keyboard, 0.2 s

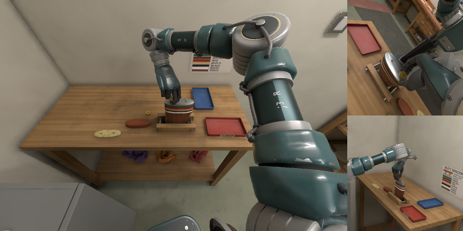R -4 366 420, -2 100 2, 47 2 -88, 17, tips 14 30 124, 24 64 125, 6 61 124, -10 43 56, -22 42 51. Base. Head -18 48. Camera 1365, 1 75 66, 100 -1 0

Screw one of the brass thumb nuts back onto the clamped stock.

> w1 e24 x15
